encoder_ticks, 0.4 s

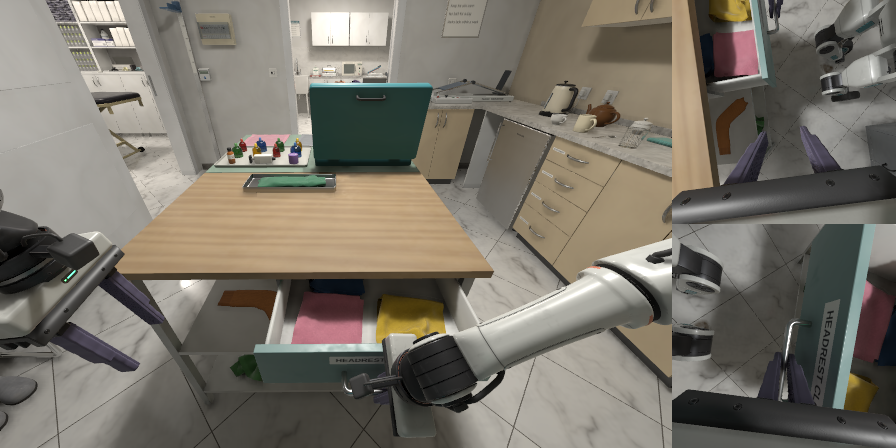R joints 95 30 -126 125 -128 56 18, 380 -88 708, 28 14 -95, 96 1 28, 12. L joints 127 78 -119 124 -77 81 -46, 376 299 899, 10 -17 -98, -99 -1 -10, 60. Torso joints 271. Base. Head 0 34. Camera 158 0 1259, 83 0 -56, 0 -100 0
3130,2387,610,3470,590,2686,2249,12,3492,2932,697,3458,1177,2968,1529,60,271,0,0,2048,2047,2436

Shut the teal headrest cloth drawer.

3133,2375,607,3400,556,2660,2233,0,3492,2931,698,3456,1178,2968,1529,60,271,0,0,2048,2047,2437
